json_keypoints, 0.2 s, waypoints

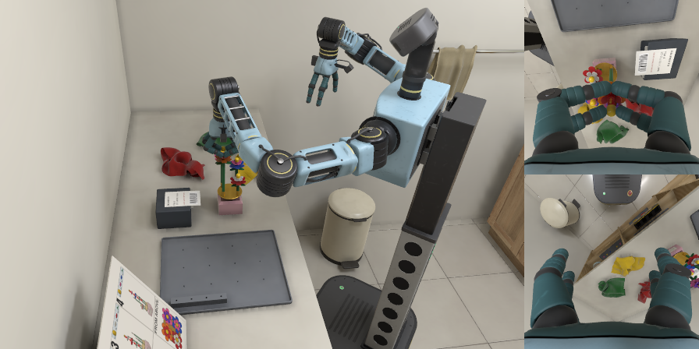R 345 -51 1189, 0 0 -100, 0 100 0, 112, tips 19 -66 131, 19 66 131, -19 66 131, -19 -66 131. L 481 335 1088, 0 0 -100, 81 58 0, 0, tips 19 6 109, 19 -8 109, -19 -14 109, -19 13 109. Base. Camera -180 1256 1855, 40 -70 -59, -85 -53 6
{"right": {"points": [344.9, -50.5, 1309.1, 344.6, -116.6, 1189.3, 344.6, 15.1, 1189.0], "thumb": [18.6, -65.8, 131.2], "index": [18.6, 65.7, 131.2], "middle": [-18.6, 65.7, 131.2], "ring": [-18.6, -65.7, 131.2]}, "left": {"points": [481.7, 334.4, 1207.8, 489.4, 340.4, 1087.8, 473.2, 328.8, 1087.9], "thumb": [18.5, 6.3, 108.7], "index": [18.6, -7.5, 109.0], "middle": [-18.6, -13.5, 108.9], "ring": [-18.6, 13.0, 108.8]}, "base": [0.0, 0.0, 0.000]}

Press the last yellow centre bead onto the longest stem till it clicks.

{"right": {"points": [344.6, -50.7, 1309.2, 344.5, -116.7, 1189.2, 344.5, 15.0, 1189.1]}, "left": {"points": [481.2, 334.2, 1206.0, 489.0, 340.1, 1086.0, 472.7, 328.5, 1086.1], "thumb": [18.5, 6.2, 108.8], "index": [18.6, -7.1, 108.3], "middle": [-18.6, -11.8, 108.0], "ring": [-18.6, 11.3, 108.0]}}
